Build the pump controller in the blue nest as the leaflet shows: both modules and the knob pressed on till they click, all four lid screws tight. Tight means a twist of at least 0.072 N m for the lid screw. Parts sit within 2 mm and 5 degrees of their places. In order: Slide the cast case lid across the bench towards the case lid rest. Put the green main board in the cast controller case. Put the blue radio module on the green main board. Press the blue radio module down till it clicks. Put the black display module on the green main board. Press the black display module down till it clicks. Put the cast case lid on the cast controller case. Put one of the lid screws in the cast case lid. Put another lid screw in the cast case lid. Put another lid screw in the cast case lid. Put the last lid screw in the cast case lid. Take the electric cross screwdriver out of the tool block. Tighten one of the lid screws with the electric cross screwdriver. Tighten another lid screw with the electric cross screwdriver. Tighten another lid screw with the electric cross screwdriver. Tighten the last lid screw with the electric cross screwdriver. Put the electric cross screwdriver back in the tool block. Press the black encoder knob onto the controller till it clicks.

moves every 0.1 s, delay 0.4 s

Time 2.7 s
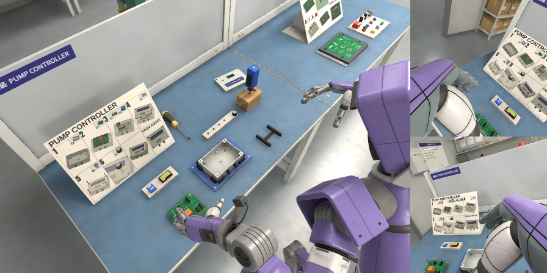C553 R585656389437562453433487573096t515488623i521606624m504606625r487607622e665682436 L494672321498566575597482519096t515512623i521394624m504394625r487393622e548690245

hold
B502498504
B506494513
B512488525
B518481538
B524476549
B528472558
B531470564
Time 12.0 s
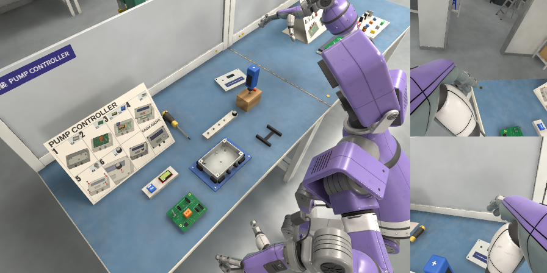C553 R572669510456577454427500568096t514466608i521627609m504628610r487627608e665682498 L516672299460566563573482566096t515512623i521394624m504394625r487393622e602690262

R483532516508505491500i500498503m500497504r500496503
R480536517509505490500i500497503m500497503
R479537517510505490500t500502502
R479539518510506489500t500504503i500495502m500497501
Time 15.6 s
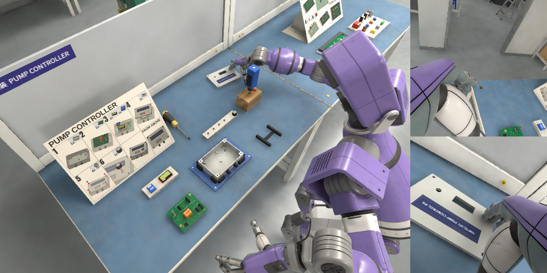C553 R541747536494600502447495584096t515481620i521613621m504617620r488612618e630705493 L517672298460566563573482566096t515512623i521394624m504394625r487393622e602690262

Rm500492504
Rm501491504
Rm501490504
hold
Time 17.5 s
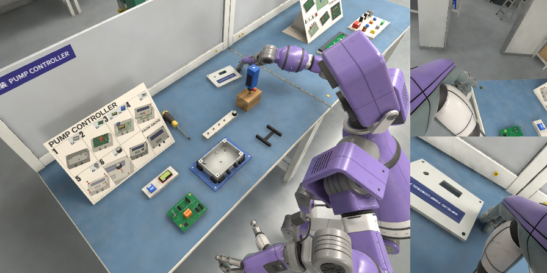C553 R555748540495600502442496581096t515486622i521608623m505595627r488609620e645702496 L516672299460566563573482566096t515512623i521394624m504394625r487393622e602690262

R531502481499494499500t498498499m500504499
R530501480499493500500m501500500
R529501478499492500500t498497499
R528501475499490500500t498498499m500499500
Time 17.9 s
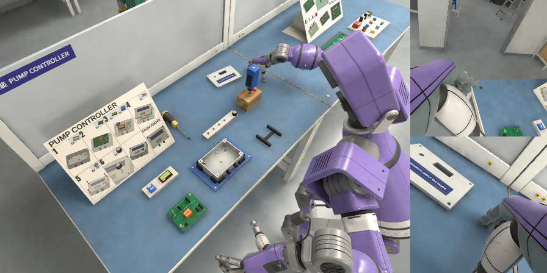C553 R570748538495600501437496577096t517487623i521603625m503607625r488609620e662697496 L516672299460566563573482566096t515512623i521394624m504394625r487393622e602690262

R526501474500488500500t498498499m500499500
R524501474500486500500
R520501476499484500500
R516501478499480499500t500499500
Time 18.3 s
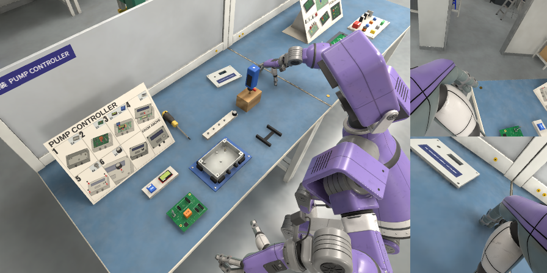C553 R582748529495600500429497570096t515486622i520604625m504609625r488609620e676686494 L516672299460566563573482566096t515512623i521394624m504394625r487393622e602690262

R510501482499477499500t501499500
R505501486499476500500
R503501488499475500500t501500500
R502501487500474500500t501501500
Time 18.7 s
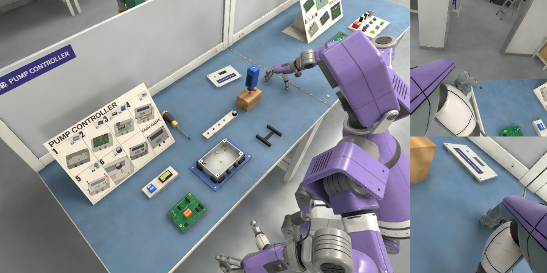C553 R592748518496600499415497552096t513486622i520604625m504608624r488609620e684673491 L516672299460566563573482566096t515512623i521394624m504394625r487393622e602690262

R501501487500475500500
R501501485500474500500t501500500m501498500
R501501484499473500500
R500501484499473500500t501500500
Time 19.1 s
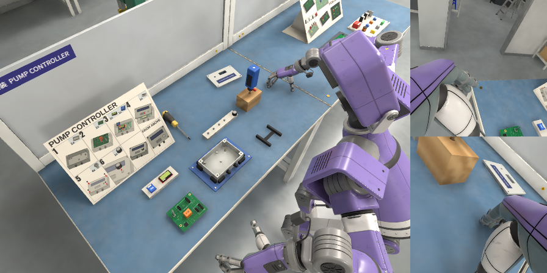C553 R594748512497600497402497518096t515485622i520604625m504609624r488609620e685671490 L516672299460566563573482566096t515512623i521394624m504394625r487393622e602690262

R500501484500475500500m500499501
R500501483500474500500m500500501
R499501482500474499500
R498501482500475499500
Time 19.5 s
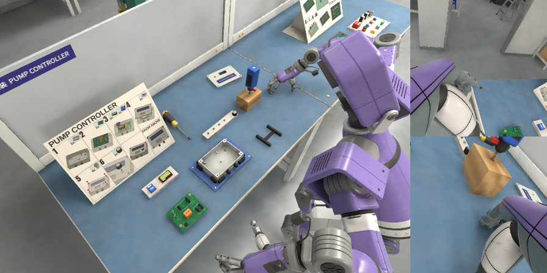C553 R595748505498600496402497480096t515486622i520604625m504607624r488609620e683675491 L516672299460566563573482566096t515512623i521394624m504394625r487393622e602690262

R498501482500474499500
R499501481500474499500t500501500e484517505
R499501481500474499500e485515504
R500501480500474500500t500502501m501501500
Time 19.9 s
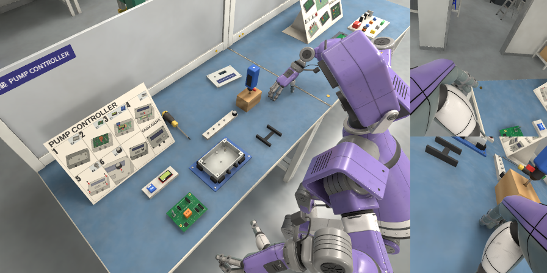C553 R595748498499600496417497444096t516486622i520604625m503607625r488609620e679682493 L516672299460566563573482566096t515512623i521394624m504394625r487393622e602690262

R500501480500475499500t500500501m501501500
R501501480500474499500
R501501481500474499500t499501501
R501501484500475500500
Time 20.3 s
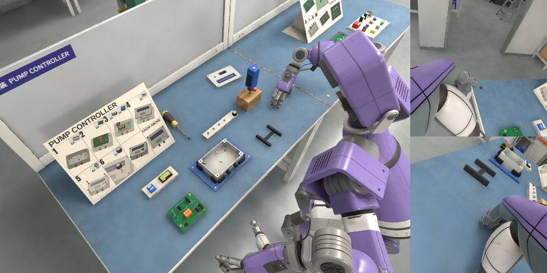C553 R594748490501600496444497417096t516486622i520604625m504607625r488609620e673689495 L516672299460566563573482566096t515512623i521394624m504394625r487393622e602690262

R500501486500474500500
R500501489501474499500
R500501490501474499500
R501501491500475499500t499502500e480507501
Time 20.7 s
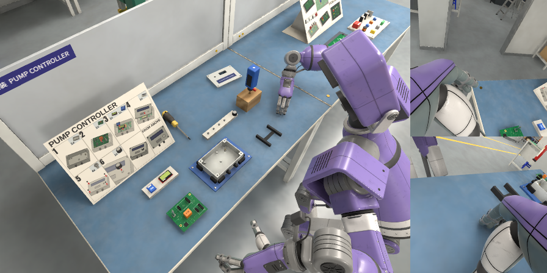C553 R595748481502600496480497402096t516485622i520604625m504608625r488609620e665695496 L516672299460566563573482566096t515512623i521394624m504394625r487393622e602690262

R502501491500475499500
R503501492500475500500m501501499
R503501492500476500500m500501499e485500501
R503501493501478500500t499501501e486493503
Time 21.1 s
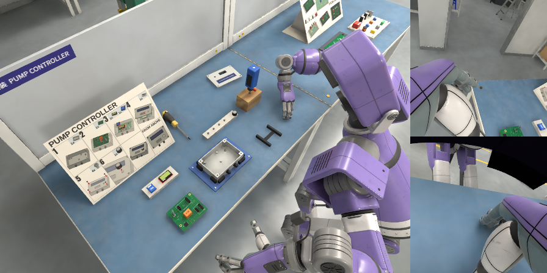C553 R595748476504600498519497402096t515486622i520604625m504608625r488609620e656700496 L516672299460566563573482566096t515512623i521394624m504394625r487393622e602690262

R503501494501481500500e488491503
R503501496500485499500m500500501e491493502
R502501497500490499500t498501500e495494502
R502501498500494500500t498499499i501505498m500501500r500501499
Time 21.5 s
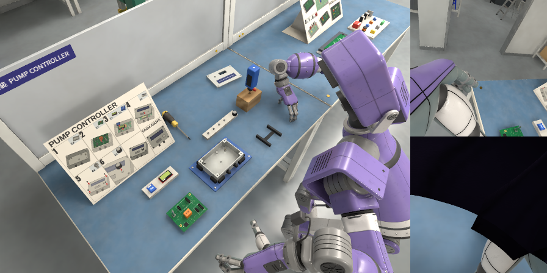C553 R596748473504600499553497415096t516487622i520604625m505609624r488609620e649700497 L516672299460566563573482566096t515512623i521394624m504394625r487393622e602690262

R501501499500497500500t498492495i501511494m501508495r500507496
Rt499487491i500512493m501512492r500510494
Rt502487491i500511493m501511493r500509494
R500500500500500500500t502494497i500507495m500505497r500505497
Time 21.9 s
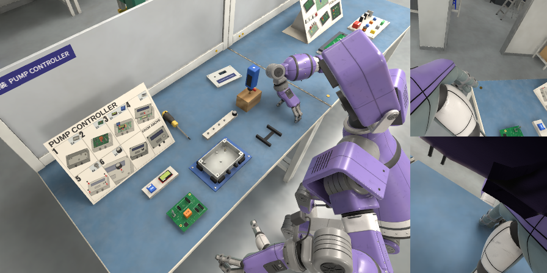C553 R597748471504600501569497427096t515486622i520604625m503608625r488609620e646697497 L516672299460566563573482566096t515512623i521394624m504394625r487393622e602690262

Rt502499500i500504497
hold
hold
Rt498501499
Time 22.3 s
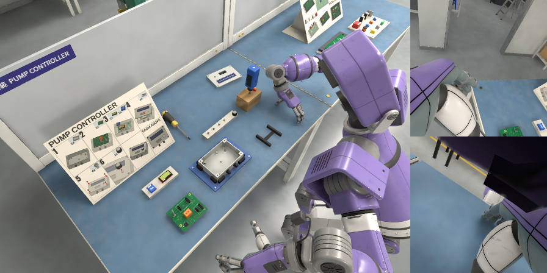C553 R597748471504600501570497429096t515474614i521616618m504620617r488618614e646697497 L516672299460566563573482566096t515512623i521394624m504394625r487393622e602690262

Rt499500500
R500499500
R500494500e501493502
R500488500e501489503
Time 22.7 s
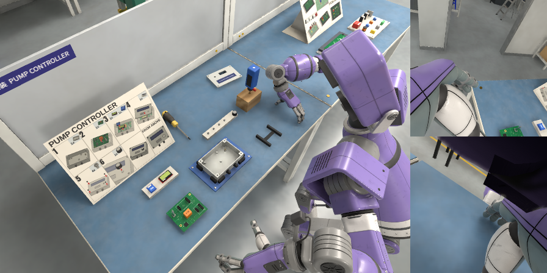C553 R597748471504600500570497429096t516475616i521618616m504620617r488620614e646697497 L516672299460566563573482566096t515512623i521394624m504394625r487393622e602690262

R500481500e500487503
R500478500e499486503
R500481500e499486503
R500486500e500489502
